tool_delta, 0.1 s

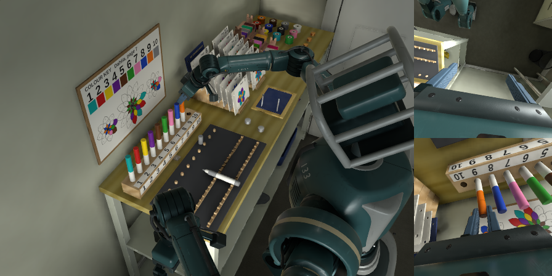R -89 870 1091, -47 85 24, -47 -1 -88, 17. L -57 763 389, 0 100 0, -47 0 -88, 110. Base. Camera 1022, 0 70 71, 100 0 0

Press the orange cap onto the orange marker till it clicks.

R506497508501503500483 L498499500500500500500 B500500500
